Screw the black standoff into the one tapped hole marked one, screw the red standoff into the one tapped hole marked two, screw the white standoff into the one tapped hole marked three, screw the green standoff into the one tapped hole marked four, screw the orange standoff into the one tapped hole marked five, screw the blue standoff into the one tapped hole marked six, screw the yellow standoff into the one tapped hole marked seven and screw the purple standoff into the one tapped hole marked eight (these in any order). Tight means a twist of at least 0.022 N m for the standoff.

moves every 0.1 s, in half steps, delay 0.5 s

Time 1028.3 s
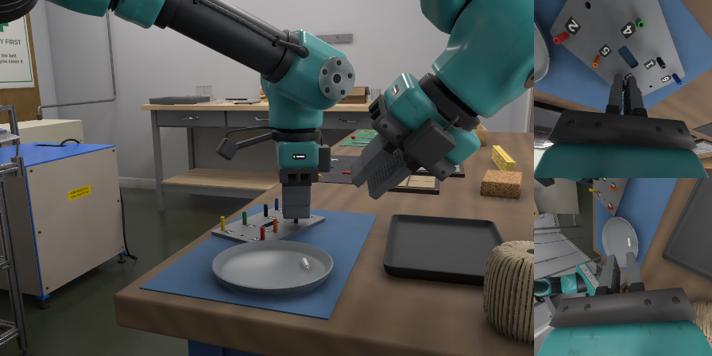C513 R524532373439573531578561510014 L507553415500600500502500600005

L500500500498606501500
L500500500500604500500
L500500500500606500500
L500500500498606501500
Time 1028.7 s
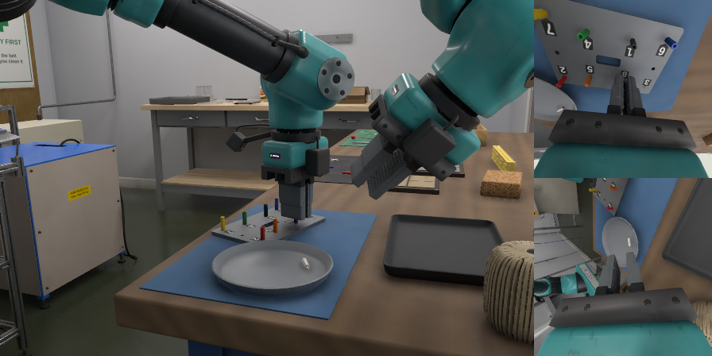C513 R524532373439573531578561510014 L507553415500600501563500578005

L500500500498606501500
L500500500500606500500
L500500500500604500500
L500500500500604500500
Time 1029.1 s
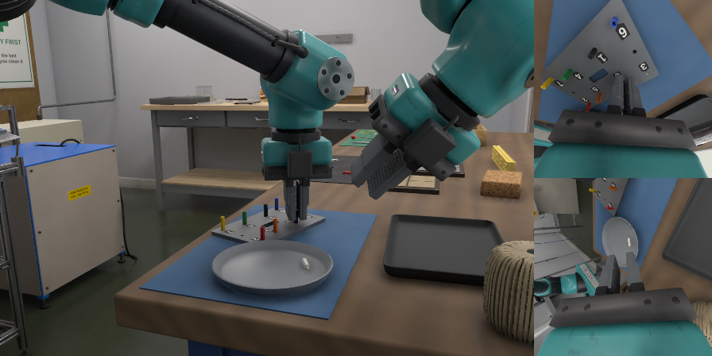C513 R524532373439573531578561510014 L507553415500600501600500500005

L500500500500606500500
L500500500500606500500
L500500500498604501500
L500500500498604501500
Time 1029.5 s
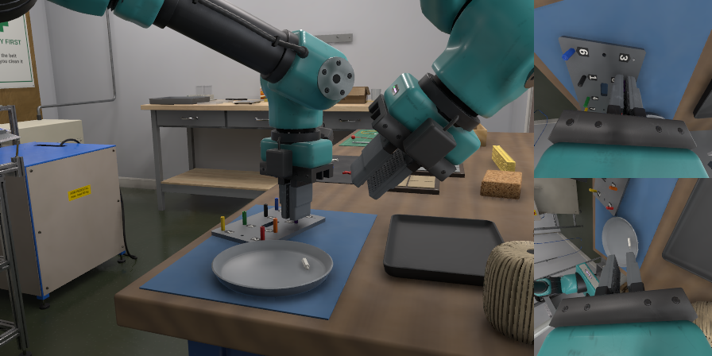C513 R524532373439573531578561510014 L507553415500600500576500435005

L501500502500606500500
L500500500500606500500
L500500500500604500500
L500500500500604500500
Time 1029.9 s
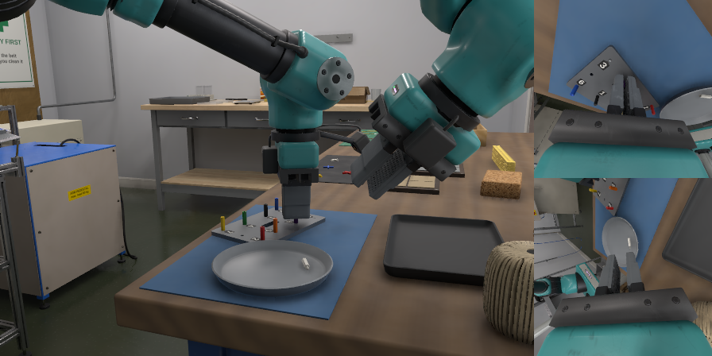C513 R524532373439573531578561510014 L507553415500600500497500400005

L500500500500606500500
L500500500500604500500
L500500500500606500500
L500500500500604500500
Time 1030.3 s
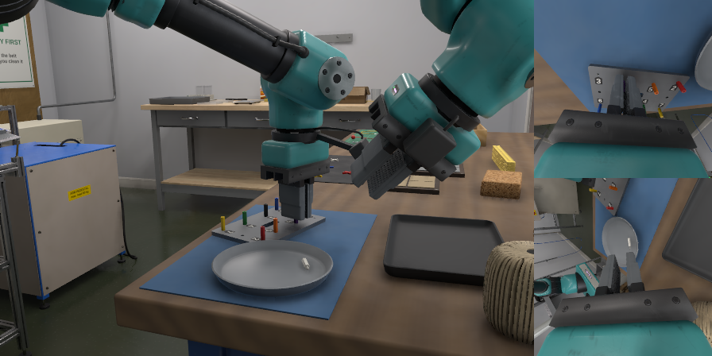C513 R524532373439573531578561510014 L507553415500600500426500433005

L500500500498604501500
L500500500498592501500
L500500500500570500500
L500500500500544500500
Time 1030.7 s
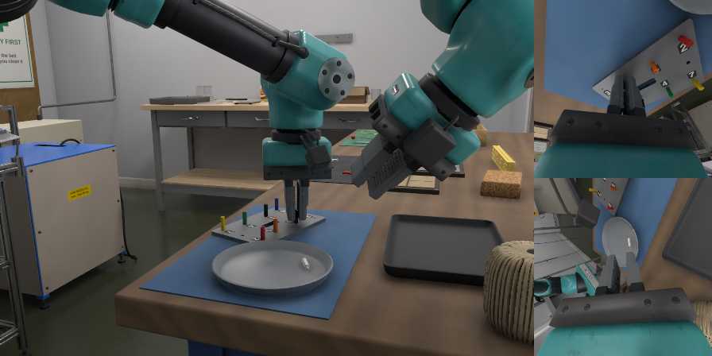C513 R524532373439573531578561510014 L507553415500600500400500506005

L500500500500520500500
hold
hold
L500500500500482500510
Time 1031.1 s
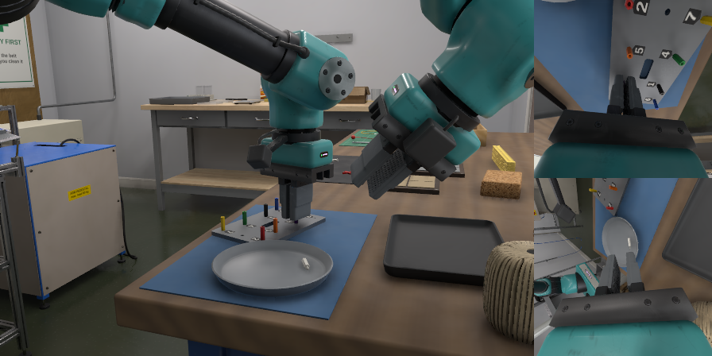C513 R524532373439573531578561510014 L507553415500600500429500571005

L500500500500460500508
L500500500500432500500
L500500500500408500500
L500500500500396500500
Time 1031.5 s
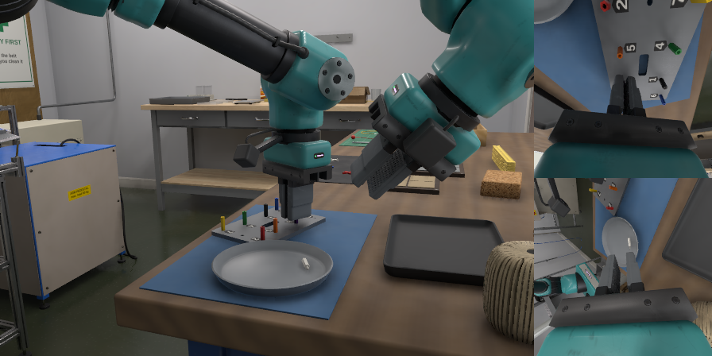C513 R524532373439573531578561510014 L507553415500600500440499580005

L500500500502396499500
L500500500502394499500
L500500500500396500500
L500500500500396500500
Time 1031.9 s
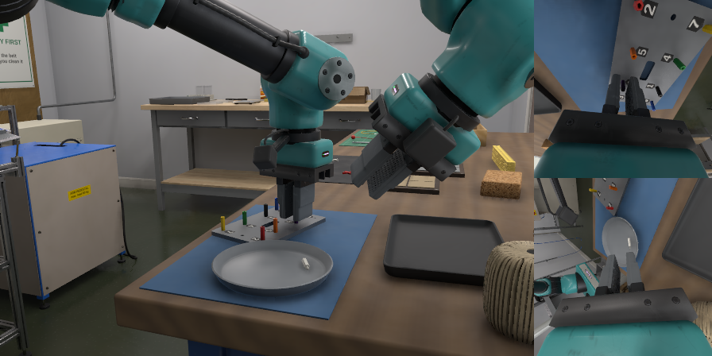C513 R524532373439573531578561510014 L507553415500600500414500551013

L500500500500394500500
L500500500500394500500
L500500500500396500500
L500500500500396500500
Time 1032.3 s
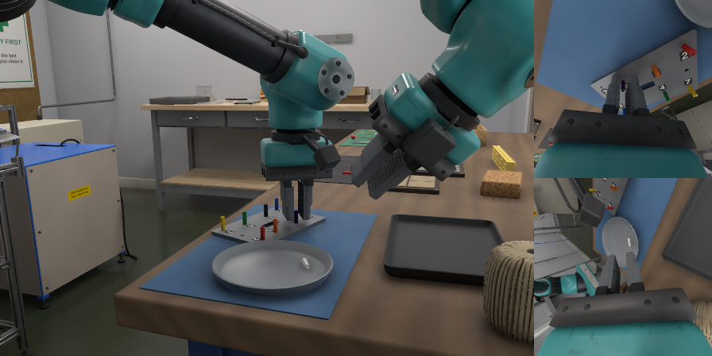C513 R524532373439573531578561510014 L507553415500600500403500475013

L500500500500394500500
L500500500500394500500
L500500500501394502500
L500500500501396502500
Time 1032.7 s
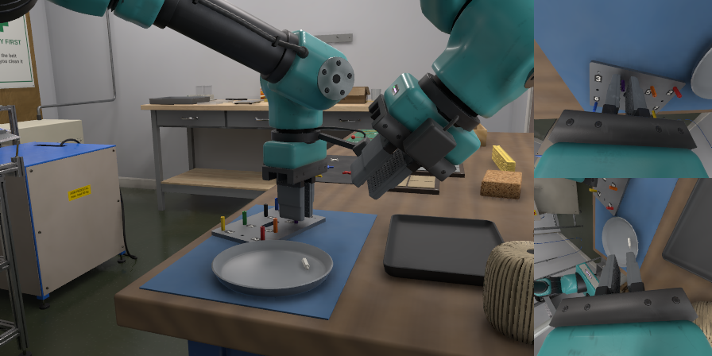C513 R524532373439573531578561510014 L507553415500600500443500418013

L500500500502398499500
L500500500502396499500
L500500500500394500500
L500500500500394500500
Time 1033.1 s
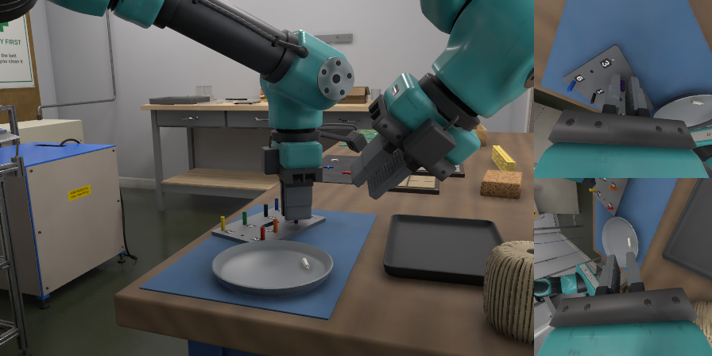C513 R524532373439573531578561510014 L507553415500600500529500404013

L500500500500396500500
L500500500500396500500
L500500500502396499500
L500500500502394499500
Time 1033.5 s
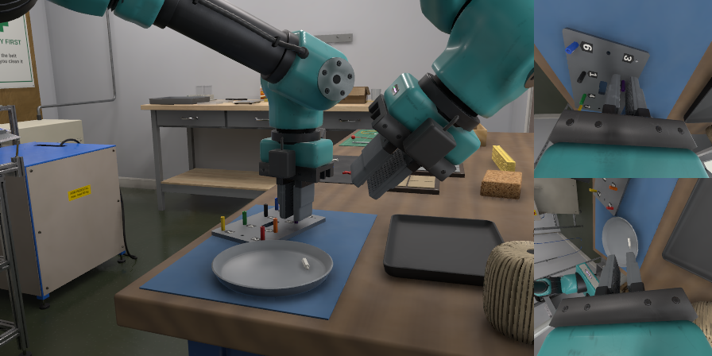C513 R524532373439573531578561510014 L507553415500600501588501453013

L500500500500396500500
L500500500500398500500
L500500500500416500500
L500500500502444499500
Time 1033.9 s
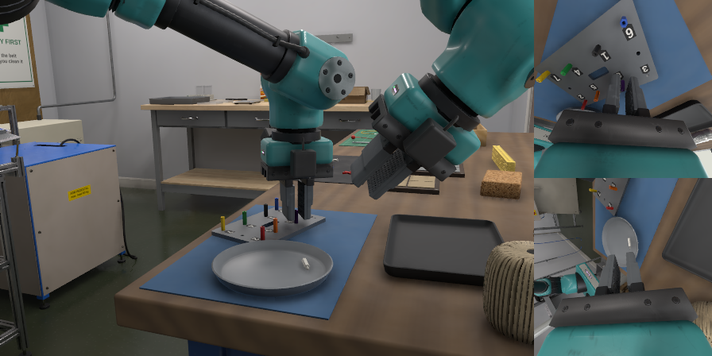C513 R524532373439573531578561510014 L507553415500600500598500520013

L500500500502470499500
L500500500
L500500500500498500500
L500500500500500500496
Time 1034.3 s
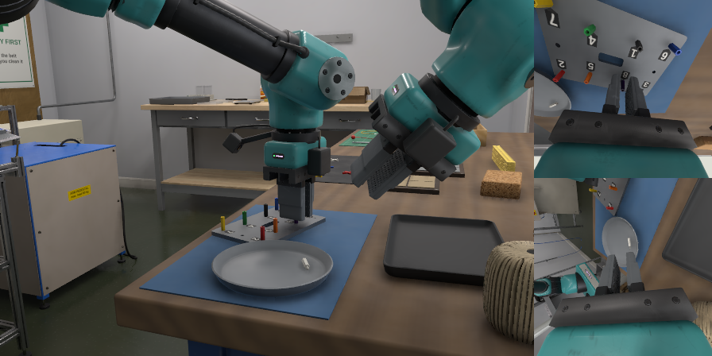C513 R524532373439573531578561510014 L507553415500600500547500588013

hold
L500500500500500500497
hold
hold
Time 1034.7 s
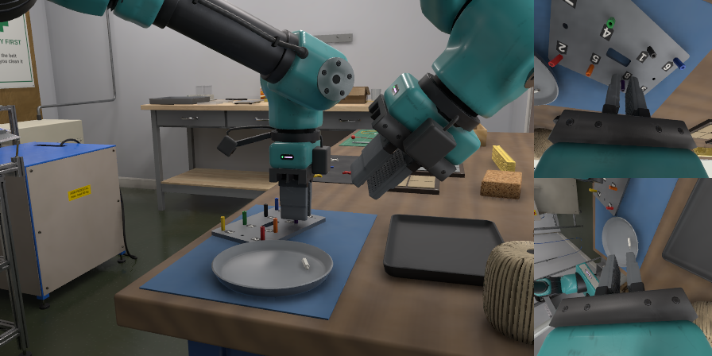C513 R524532373439573531578561510014 L507553415500600501529499596013

hold
L500500500500518500497
L500502500498538501500
L500502500498558501500
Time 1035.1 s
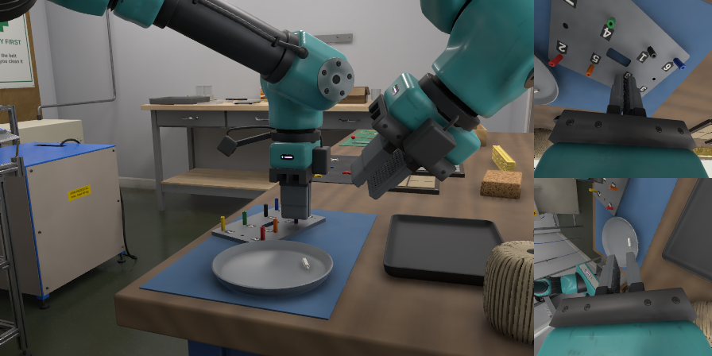C513 R524532373439573531578561510014 L507553415500600501529499596005

L500502500500570500504
L500502500500558500500
L500502500500540500500
L500502500500530500500
L500502500500526500500
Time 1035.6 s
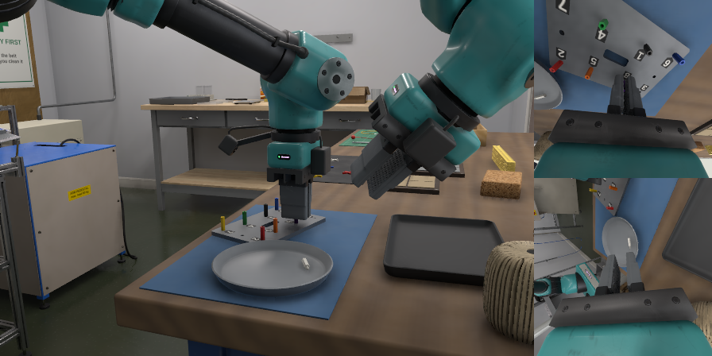C513 R524532373439573531578561510014 L507553415500600501538499593004

L500502500500526500500
L500502500500530500500
L500502500500550500500
L500502500498572501500
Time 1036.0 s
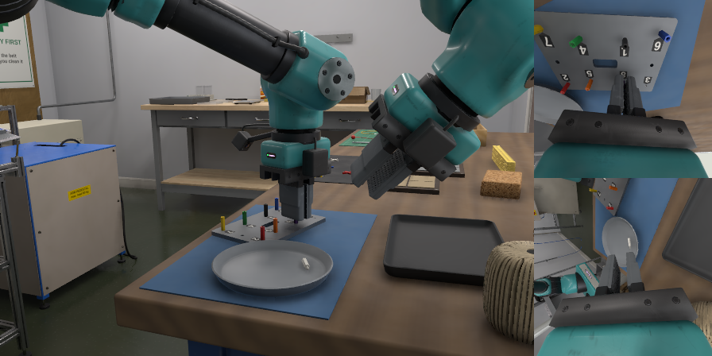C513 R524532373439573531578561510014 L507553415500600500573500568004

L500502500498580501500
L500502500500580500500
L500502500500582500500
L500502500500580500500
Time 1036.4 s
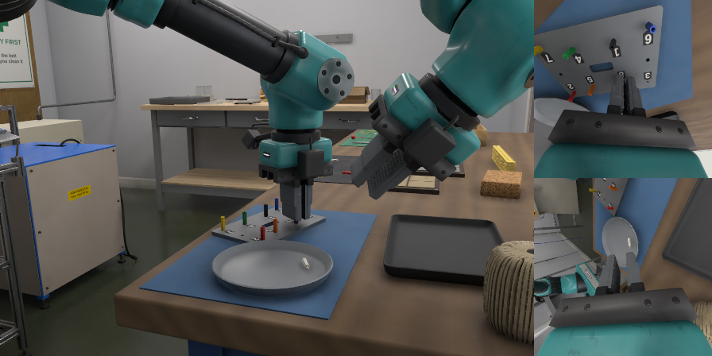C513 R524532373439573531578561510014 L507553415500600501588500548004

L500502500500564500500
L500502500500550500500
L500502500500542500500
L500502500500540500500
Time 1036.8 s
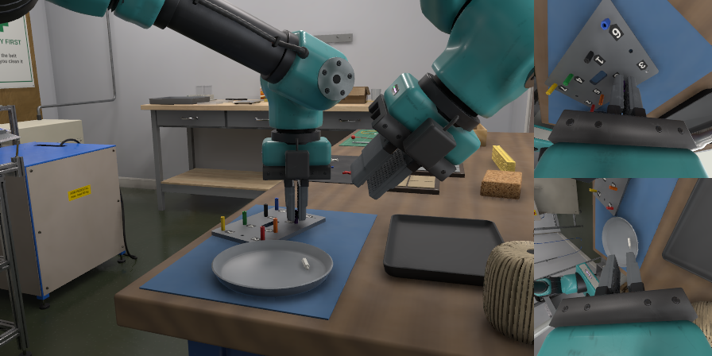C513 R524532373439573531578561510014 L507553415500600500600500492004

L500502500498540501500
L500502500498540501500
L500502500500540500500
L500502500500542500500
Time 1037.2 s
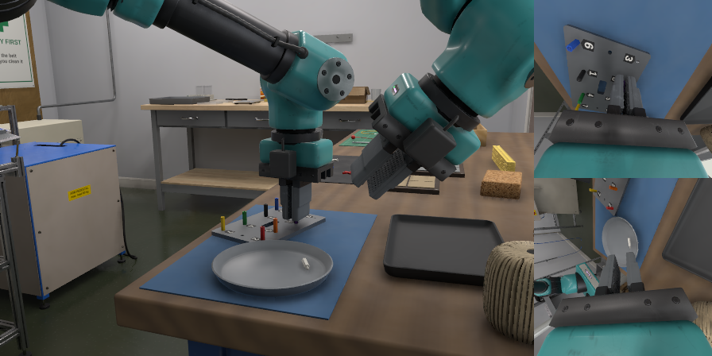C513 R524532373439573531578561510014 L507553415500600501583500445004

L500502500500542500500
L500502500500540500500
L500502500500540500500
L500502500500540500500
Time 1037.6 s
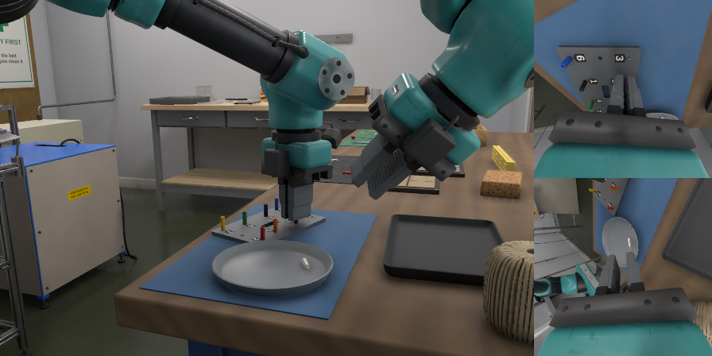C513 R524532373439573531578561510014 L507553415500600500563500422004

L500502500500542500500
L500502500500542500500
L500502500500540500500
L500500500500484500500
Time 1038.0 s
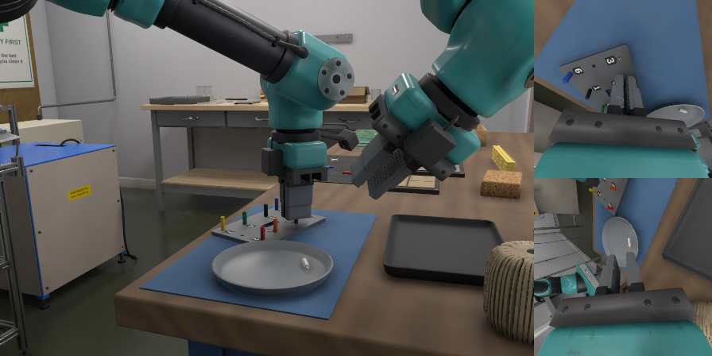C513 R524532373439573531578561510014 L507553415500600500538500408004

hold
hold
hold
hold
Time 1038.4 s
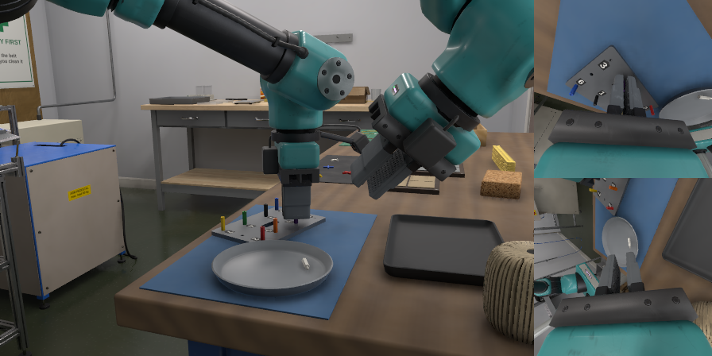C513 R524532373439573531578561510014 L507553415500600500508500400004

L500500500500508500500
L500502500500518500500
L500502500500520500500
L500502500500518500500
L500502500500512500500
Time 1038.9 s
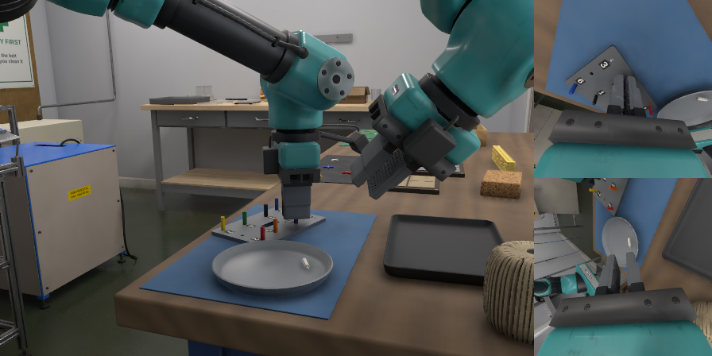C513 R524532373439573531578561510014 L507553415500600500511500401004

hold
L500502500500502500500
hold
L500502500500500500510
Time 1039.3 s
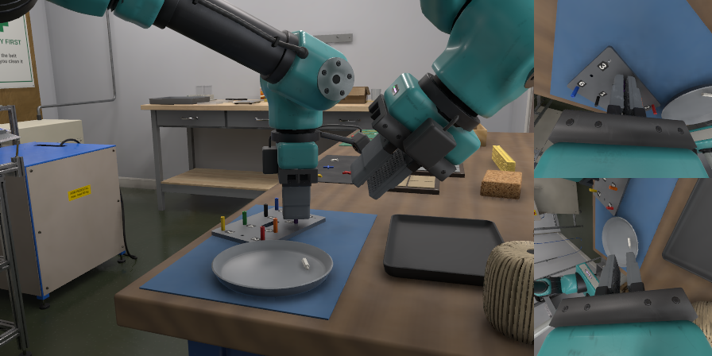C513 R524532373439573531578561510014 L507553415500600500503500400004

L500502500500500500508
hold
hold
L500498500
